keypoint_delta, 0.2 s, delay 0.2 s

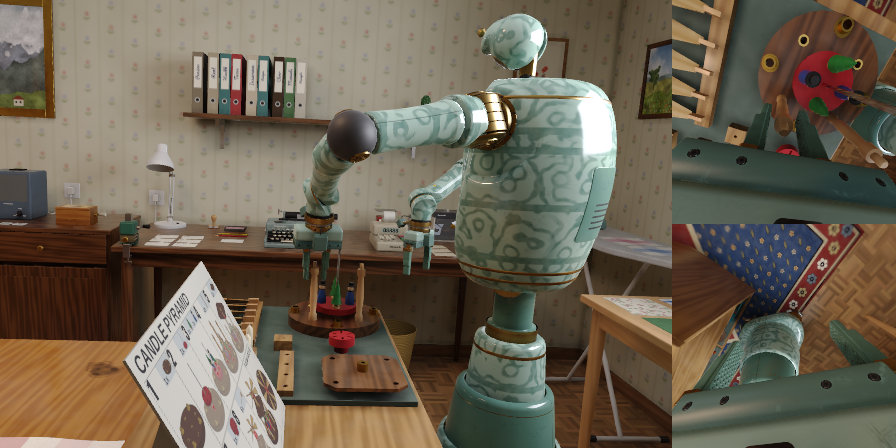R 277 397 1726, -1 100 0, 62 1 78, 110. L -35 329 1311, -4 98 17, 98 0 20, 32. Base. Camera 483, 1 15 99, 100 -5 0

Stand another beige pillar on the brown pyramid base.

R500500500500500500500500500 L497451495
